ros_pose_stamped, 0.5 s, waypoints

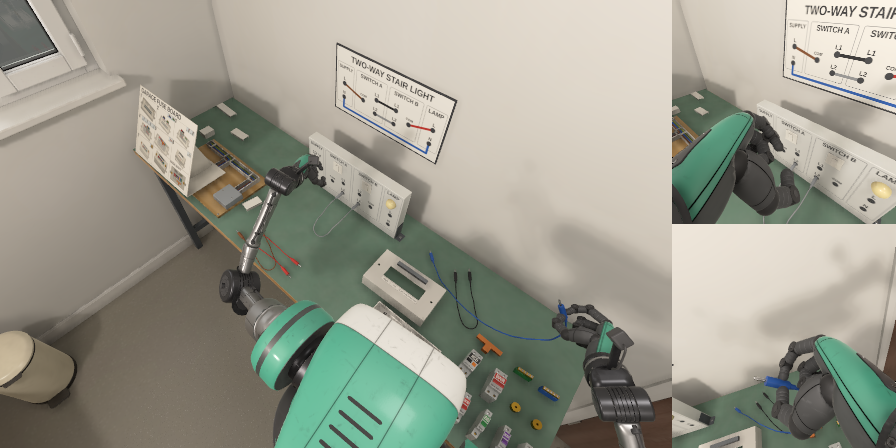R 451 -189 433, 34 75 -57, 89 -44 -5, 0, tips 17 34 107, 23 55 108, 7 45 62, -10 43 56, -22 42 50. L 461 522 342, 59 -30 -75, -57 -81 -13, 14, tips 17 -26 107, 17 -67 108, 6 -43 74, -10 -40 66, -22 -39 60. Base. Camera -102 -24 1146, 45 39 -80, 68 -74 2
right_pose: {position: {x: 0.4506, y: -0.1892, z: 0.4325}, orientation: {x: -0.760, y: -0.458, z: -0.380, w: 0.262}}
right_gripper: {position: 0.0004}
right_thumb: {thumb_x: 0.0173, thumb_y: 0.0345, thumb_z: 0.1066}
right_index: {index_x: 0.0230, index_y: 0.0546, index_z: 0.1080}
right_middle: {middle_x: 0.0067, middle_y: 0.0452, middle_z: 0.0625}
right_ring: {ring_x: -0.0098, ring_y: 0.0430, ring_z: 0.0561}
right_little: {little_x: -0.0218, little_y: 0.0420, little_z: 0.0505}
left_pose: {position: {x: 0.4613, y: 0.5218, z: 0.3425}, orientation: {x: 0.884, y: -0.305, z: 0.350, w: 0.049}}
left_gripper: {position: 0.0139}
left_thumb: {thumb_x: 0.0168, thumb_y: -0.0263, thumb_z: 0.1066}
left_index: {index_x: 0.0172, index_y: -0.0669, index_z: 0.1079}
left_middle: {middle_x: 0.0062, middle_y: -0.0435, middle_z: 0.0740}
left_ring: {ring_x: -0.0100, ring_y: -0.0401, ring_z: 0.0658}
left_little: {little_x: -0.0215, little_y: -0.0387, little_z: 0.0595}
base: {forward: 0.0000, left: 0.0000, turn_left: 0.000}

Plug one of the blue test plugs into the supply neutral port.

right_pose: {position: {x: 0.4429, y: -0.1752, z: 0.4430}, orientation: {x: -0.749, y: -0.469, z: -0.380, w: 0.273}}
right_gripper: {position: 0.0000}
right_thumb: {thumb_x: 0.0202, thumb_y: 0.0409, thumb_z: 0.1031}
right_index: {index_x: 0.0195, index_y: 0.0500, index_z: 0.1055}
right_middle: {middle_x: 0.0067, middle_y: 0.0444, middle_z: 0.0630}
right_ring: {ring_x: -0.0100, ring_y: 0.0424, ring_z: 0.0560}
right_little: {little_x: -0.0212, little_y: 0.0411, little_z: 0.0509}
left_pose: {position: {x: 0.4615, y: 0.5218, z: 0.3424}, orientation: {x: 0.884, y: -0.305, z: 0.350, w: 0.049}}
left_gripper: {position: 0.0142}
left_index: {index_x: 0.0171, index_y: -0.0667, index_z: 0.1079}
left_middle: {middle_x: 0.0062, middle_y: -0.0437, middle_z: 0.0738}
left_ring: {ring_x: -0.0101, ring_y: -0.0400, ring_z: 0.0655}
left_little: {little_x: -0.0213, little_y: -0.0387, little_z: 0.0594}
base: {forward: 0.0001, left: 0.0000, turn_left: 0.000}
